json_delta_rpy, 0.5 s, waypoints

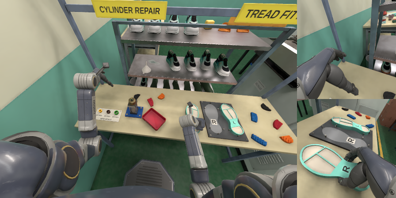R 454 -280 840, 40 0 -92, 0 -100 0, 50, tips 15 13 124, 24 79 125, 7 77 125, -10 40 61, -21 39 55. L 570 334 1080, 48 -19 -86, -68 -70 -22, 96, tips 15 12 123, 21 -106 124, 4 -106 125, -13 -107 122, -28 -104 102. Base. Camera 108 9 1506, 61 7 -79, 12 -99 0

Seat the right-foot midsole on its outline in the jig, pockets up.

{"right": {"position": {"x": 0.7, "y": -2.8, "z": 20.9}, "grip": 0.36, "thumb": {"thumb_x": 2.8, "thumb_y": 32.5, "thumb_z": -8.0}, "index": {"index_x": -1.4, "index_y": -17.9, "index_z": -3.2}, "middle": {"middle_x": -0.7, "middle_y": -16.0, "middle_z": -5.0}, "ring": {"ring_x": 0.0, "ring_y": 1.0, "ring_z": -3.8}, "little": {"little_x": -0.3, "little_y": 1.1, "little_z": -2.5}}, "left": {"position": {"x": 0.0, "y": -0.1, "z": 0.1}}}
